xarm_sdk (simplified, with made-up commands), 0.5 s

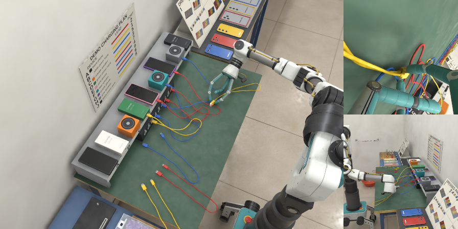R 477 -410 12, 17 82 -54, 11 53 84, 46, tips 0 53 154, 15 8 199, -15 9 200. Base. Camera 223 572 1385, 25 -49 -83, -90 -44 -1
arm.set_servo_cartesian([476.8, -410.3, 12.2, 122.6, -0.1, 168.1])
arm.set_gripper_position(223)
arm.move_thumb(0.0, 53.5, 154.0)
arm.move_index(15.0, 8.3, 199.5)
arm.move_middle(-15.2, 8.6, 199.6)
base.move(0.0, 0.0, 0.0)

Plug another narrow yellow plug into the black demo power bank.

arm.set_servo_cartesian([475.0, -412.4, 12.5, 124.9, -0.1, 165.8])
arm.set_gripper_position(222)
arm.move_index(15.1, 7.8, 199.4)
arm.move_middle(-15.7, 8.3, 199.8)
base.move(0.1, -0.1, 0.0)
